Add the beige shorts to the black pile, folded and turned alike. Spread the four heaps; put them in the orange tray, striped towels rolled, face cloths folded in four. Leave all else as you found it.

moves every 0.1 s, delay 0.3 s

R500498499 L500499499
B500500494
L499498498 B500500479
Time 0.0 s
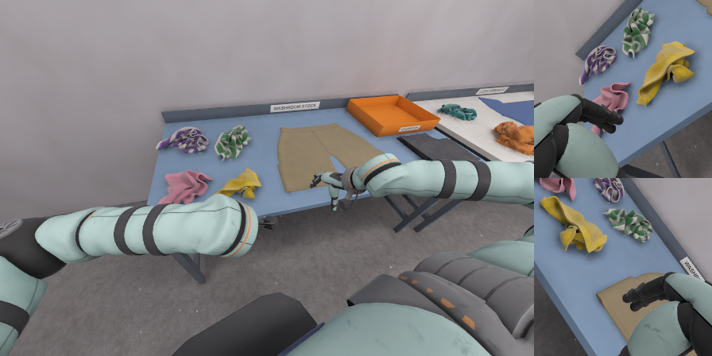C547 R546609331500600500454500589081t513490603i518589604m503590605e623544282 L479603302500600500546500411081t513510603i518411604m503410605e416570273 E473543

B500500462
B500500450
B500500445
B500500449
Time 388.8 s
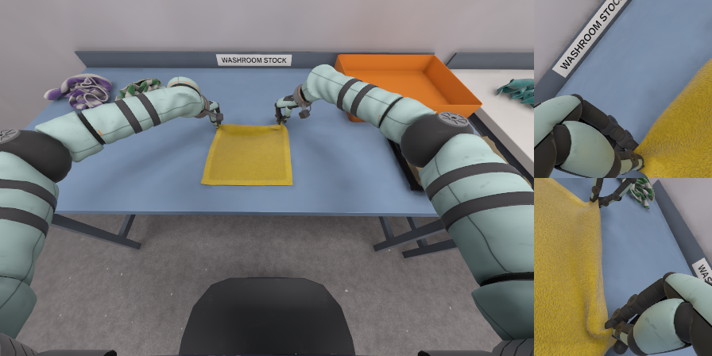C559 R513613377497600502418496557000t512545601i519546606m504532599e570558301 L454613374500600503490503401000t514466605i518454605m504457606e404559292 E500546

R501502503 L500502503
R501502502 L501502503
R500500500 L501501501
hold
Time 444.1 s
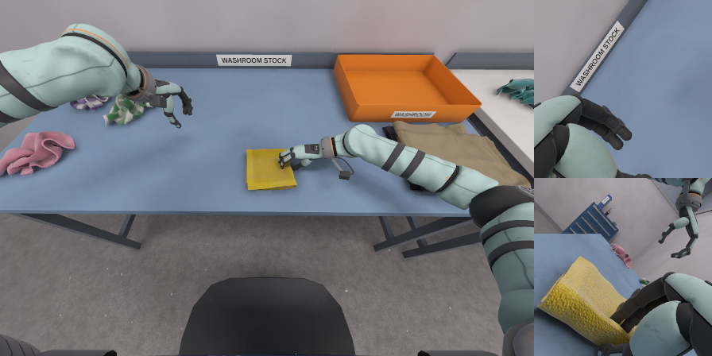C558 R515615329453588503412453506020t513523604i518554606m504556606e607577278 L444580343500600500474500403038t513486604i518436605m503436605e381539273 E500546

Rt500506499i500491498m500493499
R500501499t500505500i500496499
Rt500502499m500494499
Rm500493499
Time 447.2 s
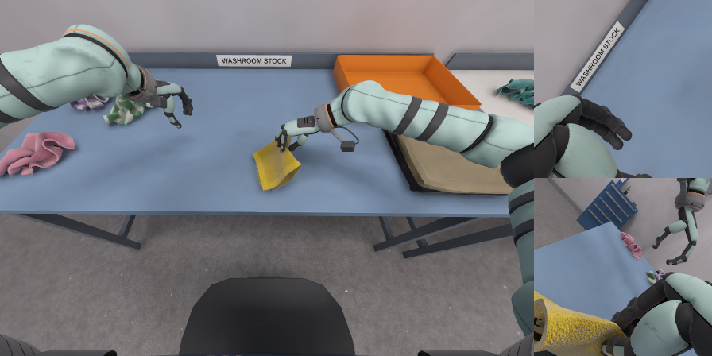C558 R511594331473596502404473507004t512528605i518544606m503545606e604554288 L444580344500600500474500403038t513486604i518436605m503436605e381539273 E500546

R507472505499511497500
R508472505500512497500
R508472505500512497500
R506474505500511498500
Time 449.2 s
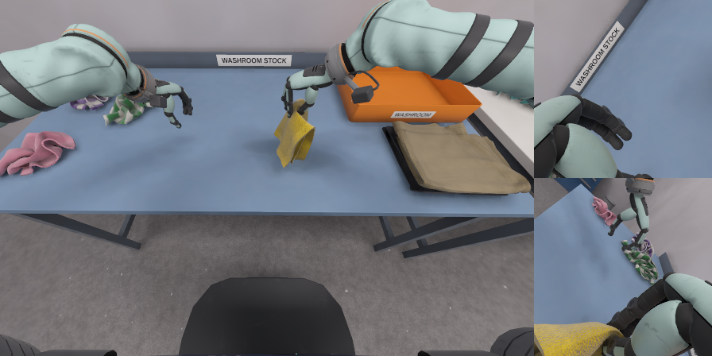C558 R514570336487599505407486534004t511528605i518543606m504545606e603532287 L444580343500600500474500403038t513486604i518436605m503436605e381539273 E500546

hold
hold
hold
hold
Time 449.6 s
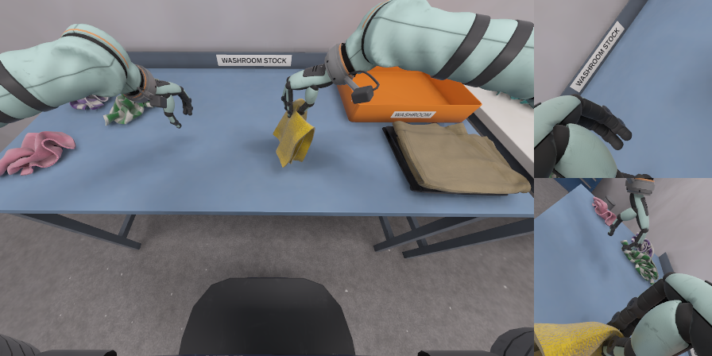C558 R514570336487599505407486534004t511528605i518543606m504545606e603532287 L444580343500600500474500403038t513486604i518436605m503436605e381539273 E500546

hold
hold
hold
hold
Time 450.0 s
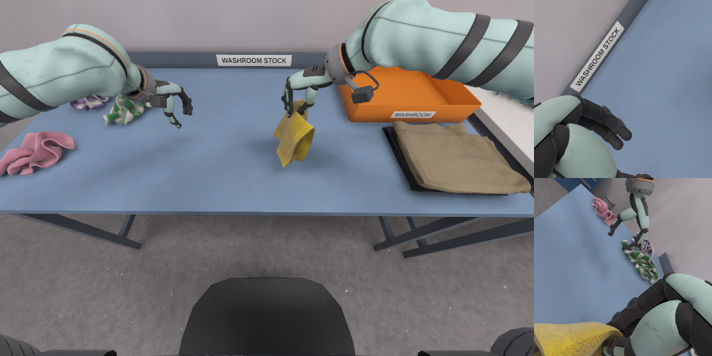C558 R514570336487599505407486534004t511528605i518543606m504545606e603532287 L444580343500600500474500403038t513486604i518436605m503436605e381539273 E500546

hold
R510493501499507499500
R520489502499514499500
R523487502499516499500i496472483
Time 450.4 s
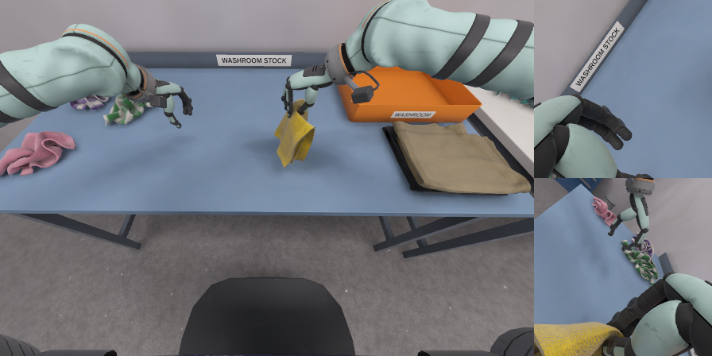C558 R514570336487599505407486534004t511528605i518543606m504545606e603532287 L444580343500600500474500403038t513486604i518436605m503436605e381539273 E500546

R523487503499516499500
R522488504499516498500e508486487
R522487504500515498500e505486489
R522487503500515498500e507489488
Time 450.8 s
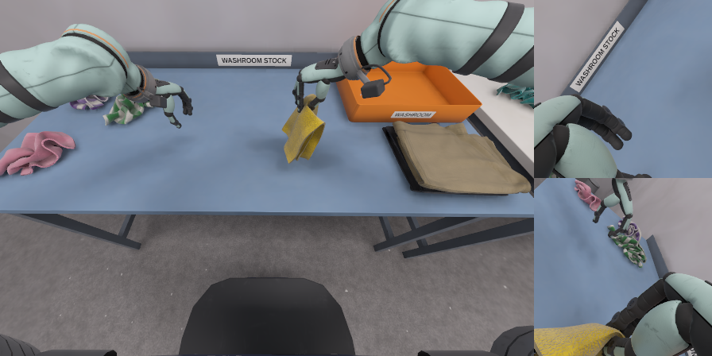C558 R521567337488599506414487549004t510528605i518543606m504545606e607527282 L444580343500600500474500403038t513486604i518436605m503436605e381539273 E500546

R522488503499516499500e505491490
R522486503499516499500m501484491
R523488502499516499500
R523491500501515499500t510541477
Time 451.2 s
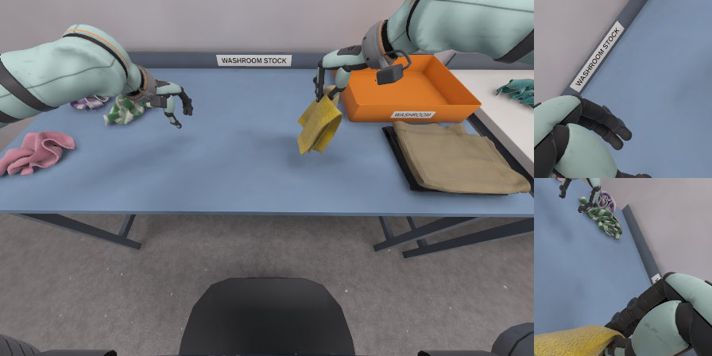C558 R531562339492599507428489568004t509528605i518542605m504545606e611522276 L444580344500600500474500403038t513486604i518436605m503436605e381539273 E500546

R524495498503515499500
R525496497503515500500
R526496497503515501500
R526496497503515500500
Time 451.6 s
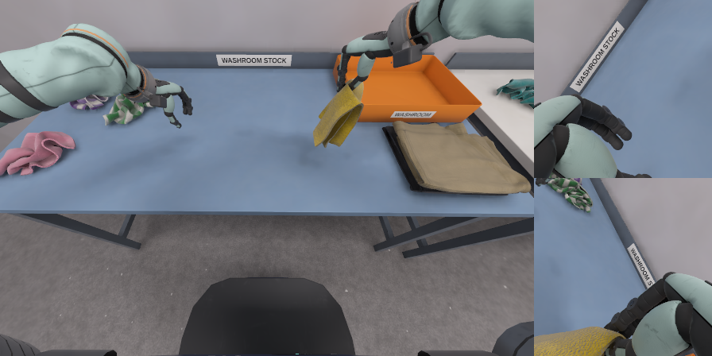C558 R541557341495600508446490584003t508528604i518541605m503545606e614518270 L444580343500600500474500403038t513486604i518436605m503436605e381539273 E500546

R525496496503515500500
R525496496503515500500
R525496497503515500500t512541477
R525496497503515500500
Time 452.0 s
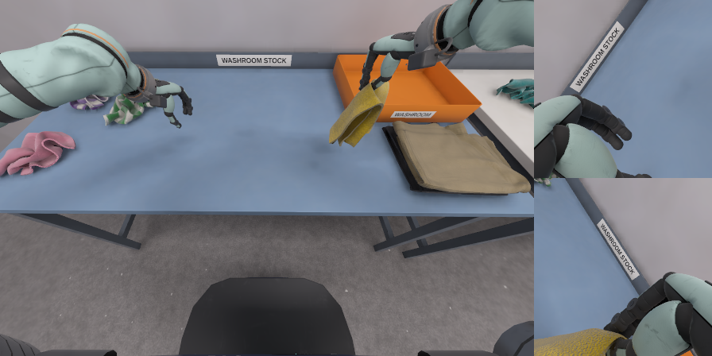C558 R553556340497599514467486593003t506528604i518540605m503545606e618518263 L444580344500600500474500403038t513486604i518436605m503436605e381539273 E500546

R525496497504515500500
R525496497504515500500
R525496497503515501500
R524497497503515501500
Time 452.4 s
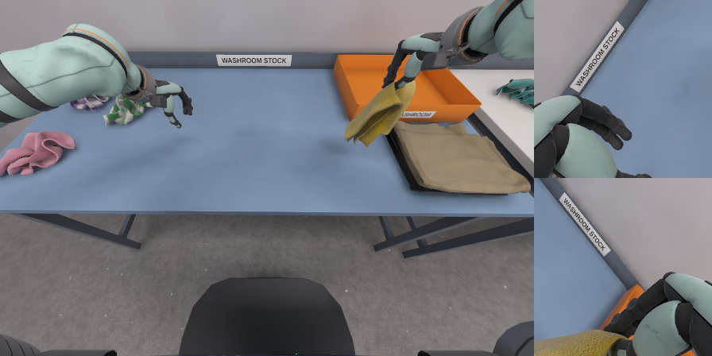C558 R564555339500598519490481598002t505528604i518540605m503546607e622518257 L444580344500600500474500403038t513486604i518436605m503436605e381539273 E500546

R523497497503514500500
R514497497502509500500
hold
hold
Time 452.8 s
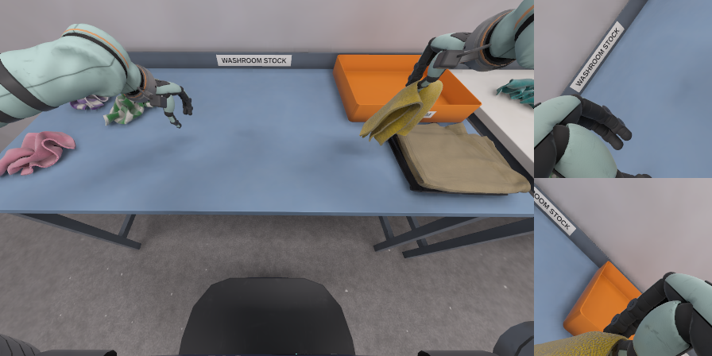C558 R576554339503597524513475596002t504528604i518539604m503546607e624519252 L444580344500600500474500403038t513486604i518436605m503436605e381539273 E500546

hold
hold
hold
R500498499 B499497503
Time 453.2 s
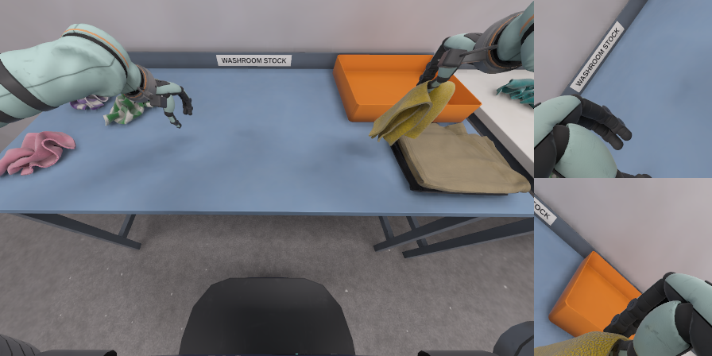C558 R579554338505597526520474594002t503528604i518538604m503546607e625519251 L444580344500600500474500403038t513486604i518436605m503436605e381539273 E500546

B498490507
B498482513
R504499498500500500500 B497475519
B495468524
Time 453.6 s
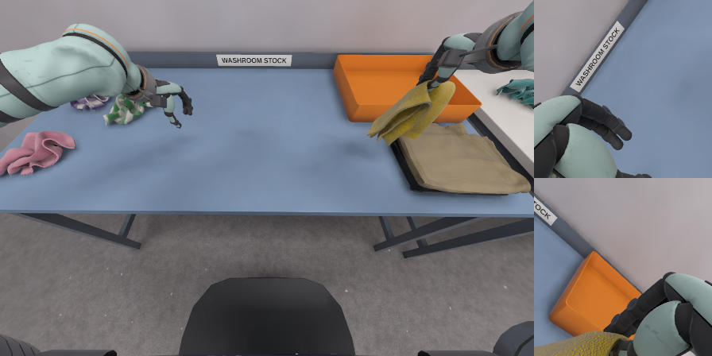C559 R579554338505597526520474594002t503528604i518538604m503546607e625519250 L444580344500600500474500403038t513486604i518436605m503436605e381539273 E500546

B494461528
B494455533
B494449537
B493444541
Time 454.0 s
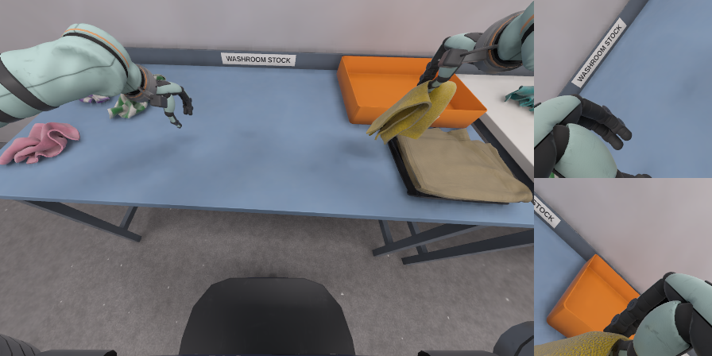C559 R580554338506597525520474594002t503528604i518539604m503546607e625519250 L445580343500600500474500403038t513486604i518436605m503436605e381539273 E500546

B492440544
B492436547
B492433549
B492432550
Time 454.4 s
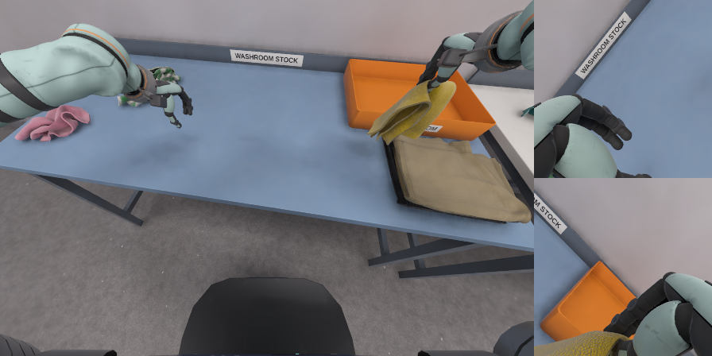C558 R579554338506597525520474594002t504528604i518539604m503546607e625519251 L444580344500600500474500403038t513486604i518436605m503436605e381539273 E500546

B492431550
B492431550
B492432550
B492433549
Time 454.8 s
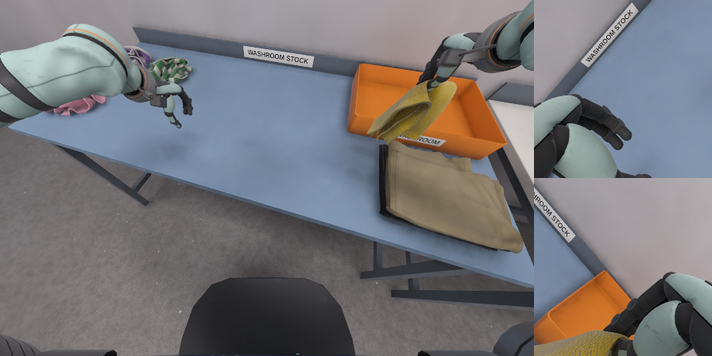C558 R579554338506597525520474594002t504528604i518539604m503546607e625519251 L444580344500600500474500403038t513486604i518436605m503436605e381539274 E500546

B492435547
B493439544
B493444541
B493448538
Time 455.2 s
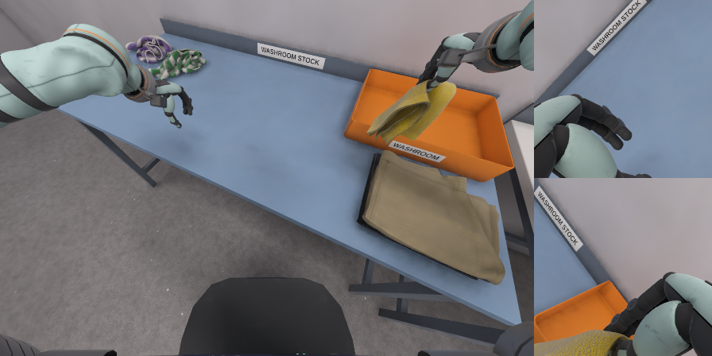C558 R579554339506597525520474594002t505528604i518539604m503546607e625519251 L444580344500600500474500403038t513486604i518436605m503436605e380539273 E500546

B494454534
B495460530
B496467525
B496474519
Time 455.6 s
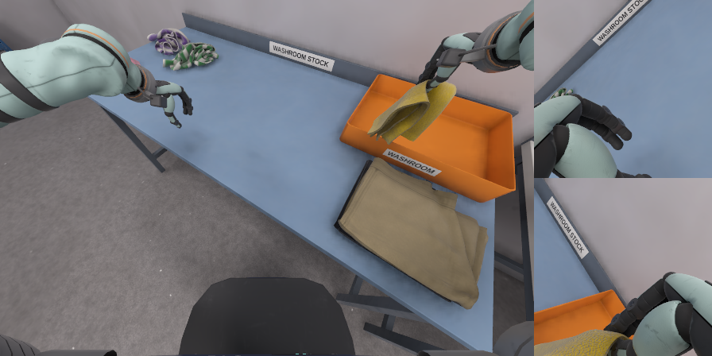C558 R579554339505597525520474594002t505528604i518539604m503546607e624519251 L444580344500600500474500403038t513486604i518436605m503436605e380539273 E500546

B497481514
B498488508
hold
hold
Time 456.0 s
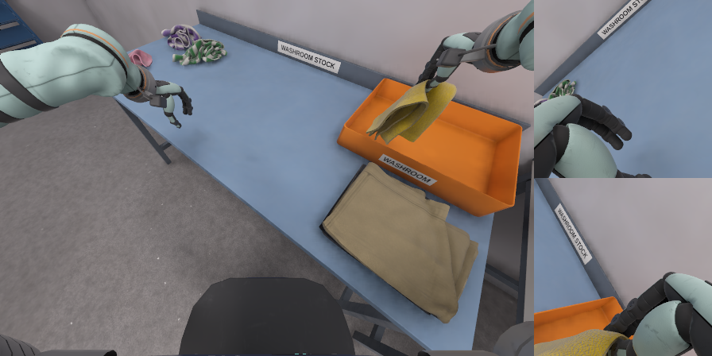C558 R579554338505597525520474594002t505528604i518539605m503546607e624519251 L444580344500600500474500403038t513486604i518436605m503436605e380539273 E500546

hold
hold
hold
hold
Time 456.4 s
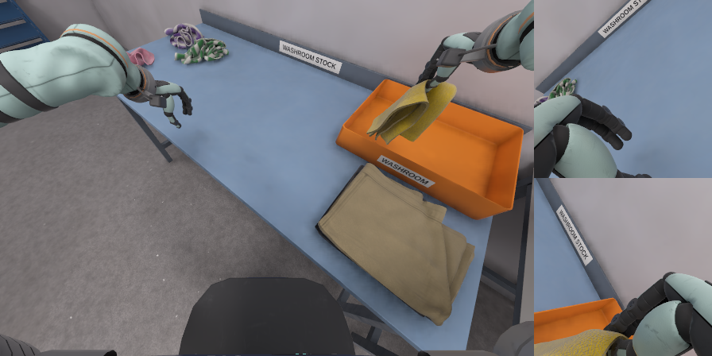C558 R579554338505597525520474594002t505528604i518539605m503546607e624519251 L444580344500600500474500403038t513486604i518436605m503436605e380539273 E500546

hold
hold
hold
hold
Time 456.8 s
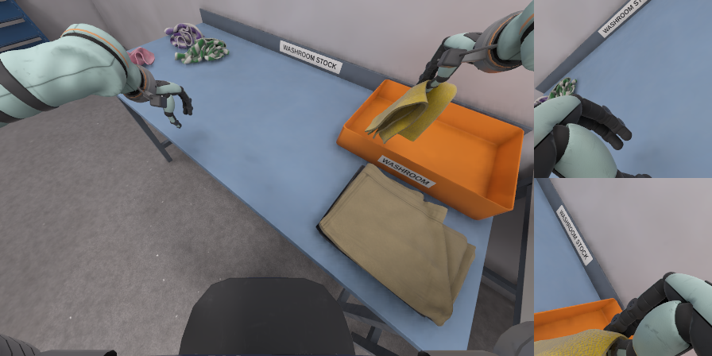C558 R579554338506597525520474594002t505528604i518539605m503546607e625519251 L444580344500600500474500403038t513486604i518436605m503436605e380539273 E500546

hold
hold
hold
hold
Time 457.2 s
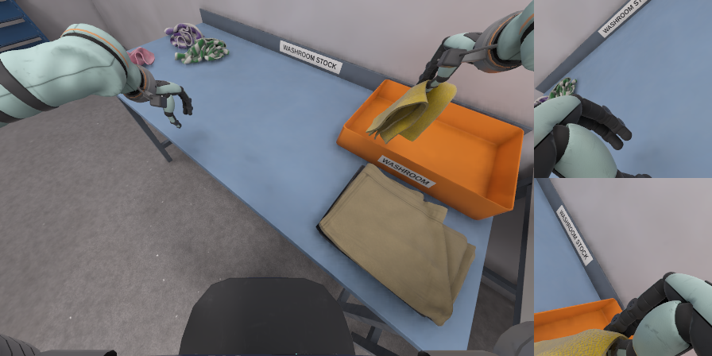C558 R579554338506597525520474594002t505528604i518539605m503546607e625519251 L444580344500600500474500403038t513486604i518436605m503436605e381539273 E500546

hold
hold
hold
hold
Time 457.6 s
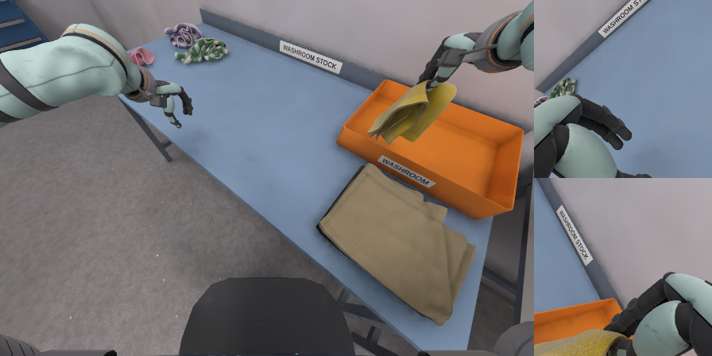C558 R579554338506597525520474594002t505528604i518539605m503546607e625519251 L444580344500600500474500403038t513486604i518436605m503436605e381539273 E500546

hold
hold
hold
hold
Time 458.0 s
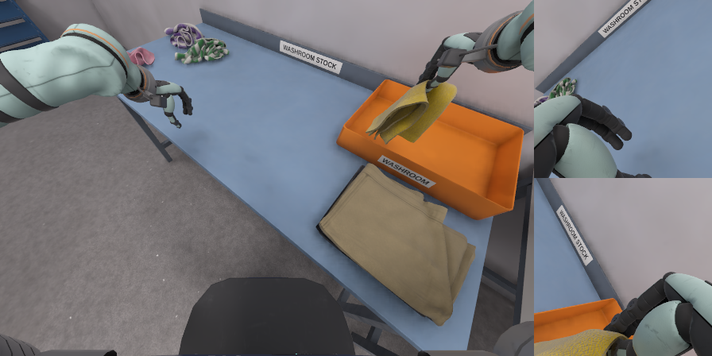C558 R579554338506597525520474594002t505528604i518539605m503546607e625519251 L444580344500600500474500403038t513486604i518436605m503436605e381539273 E500546

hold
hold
E497499
E479493
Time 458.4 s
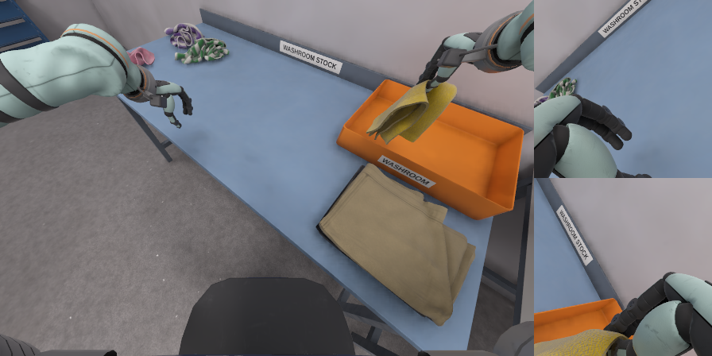C558 R579554338506597525520474594002t505528604i518539605m503546607e625519251 L444580344500600500474500403038t513486604i518436605m503436605e381539273 E500546

E449483
E416472
E391464
E381461
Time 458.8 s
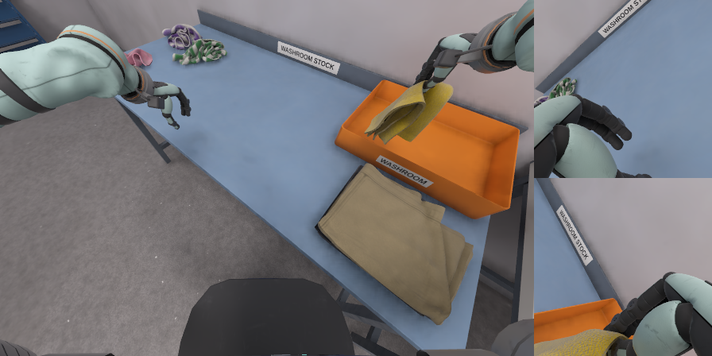C558 R577554340505597526518474595002t505528604i518539605m503546607e624519254 L442580342500600500477500403038t513486604i518436605m503436605e380539270 E499545

E388463
E413471
E448483
hold
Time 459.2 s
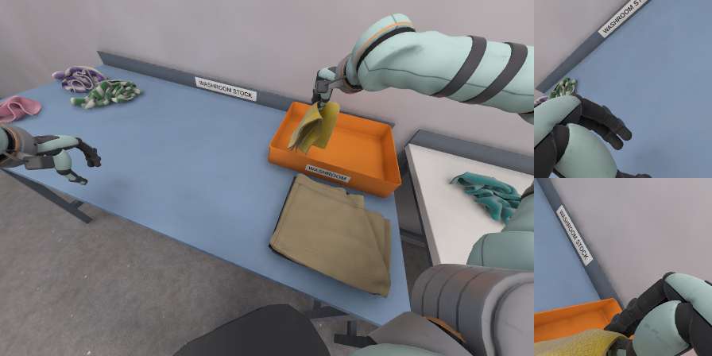C549 R526557360494597525479474594002t505528604i518539605m503546607e604523300 L401583308500600500518500402038t513486604i518436605m503436605e373543217 E475537

hold
hold
hold
hold
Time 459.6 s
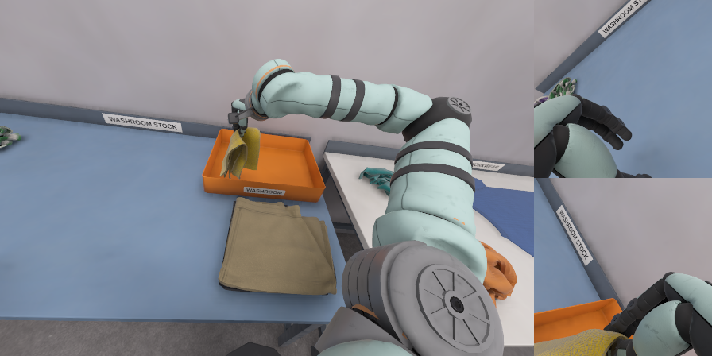C541 R487560361487597523452474584002t505528604i518539605m503546607e579525326 L383586275500600500546500411038t513486604i518436605m503436605e382545180 E457532

hold
R511499513501503501500
R521500527503505501500
R525500531503506501500
R525499531503506501500
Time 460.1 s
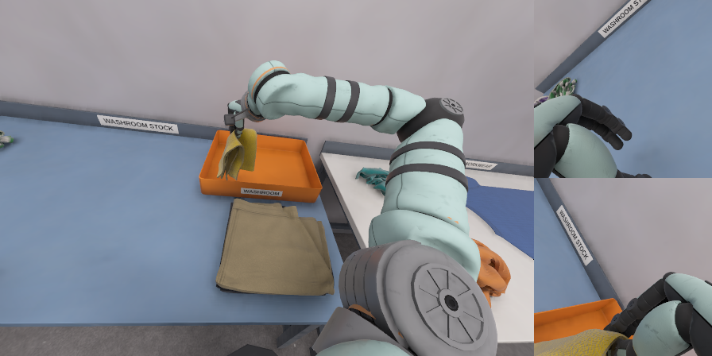C540 R486560362487596523452474584002t505528604i518539605m503546607e578526327 L382586274500600500546500411038t513486604i518436605m503436605e383545179 E457532

R525499531503506501500
R524500531503506502500
R524500531504507502500
R524499530504507501500
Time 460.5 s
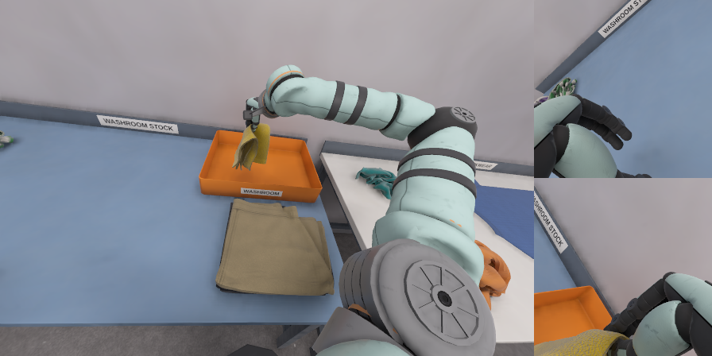C540 R497561376488595528460470587002t505528604i518539605m503546607e584528324 L382586274500600500546500411038t513486604i518436605m503436605e383545179 E457532

R524499530503506501500
R524500530503506501500
R522502530504506501500
R519504528505507501500
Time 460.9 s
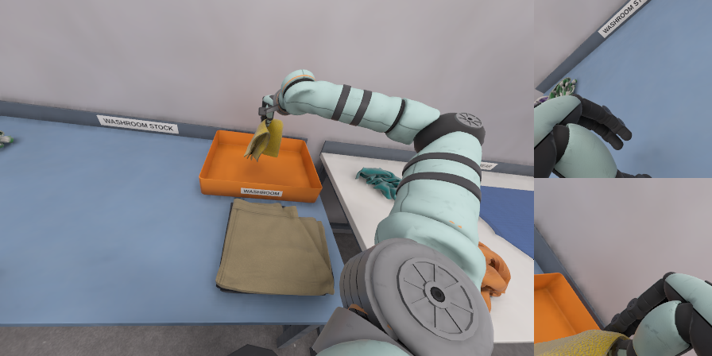C540 R507561391489594533470465589002t505528604i518539605m503546607e587529323 L382586274500600500546500411038t513486604i518436605m503436605e383545179 E457532

R518505527506507501500
R518505527505506501500
R519505527505506501500
R519505528505507501500
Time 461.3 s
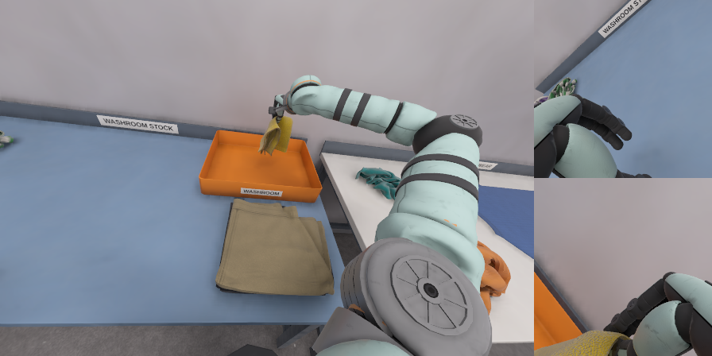C540 R517563405491592539479460589002t504529604i518539604m503546607e587530323 L382586274500600500546500411038t513486604i518436605m503436605e383545179 E457532

R519505528505507500500
R518505527505506500500e488501508
R518505527506506501500
R517505527506506501500
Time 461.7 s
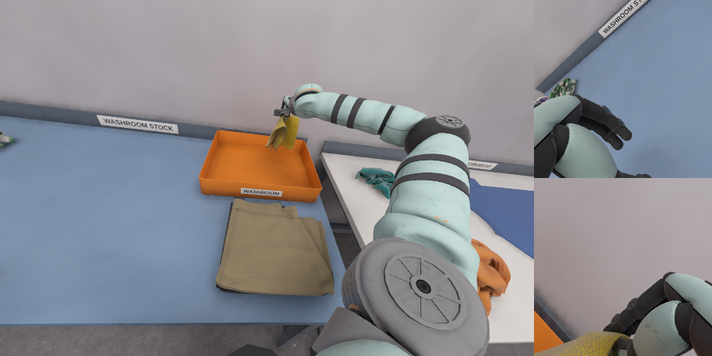C540 R525566418494589546488454588002t504529604i518539604m503546607e585532325 L382586274500600500546500411038t513486604i518436605m503436605e383545179 E457532

R512513524504504501500
R507520521503502500500
R505523519503500500500
R504521518503500500500
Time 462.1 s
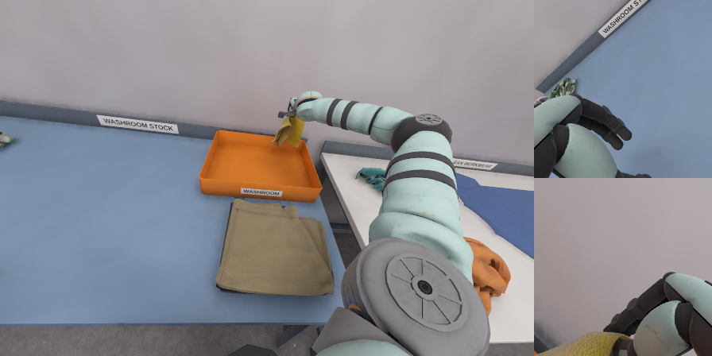C540 R533570431497585552496448585001t503529604i518539604m503547607e581533328 L382586274500600500546500411038t513486604i518436605m503436605e383545179 E457532

R501512510
hold
R499498498
hold
